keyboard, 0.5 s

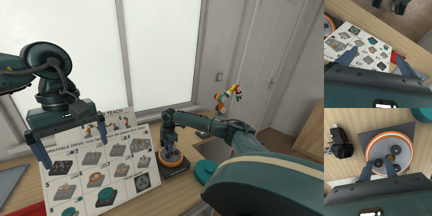R 35 482 532, 0 100 1, 49 1 -87, 36. L -210 218 234, 0 100 0, -74 0 -68, 110. Base. Camera 574, 0 40 91, 100 0 0

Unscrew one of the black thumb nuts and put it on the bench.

R> f1 e62
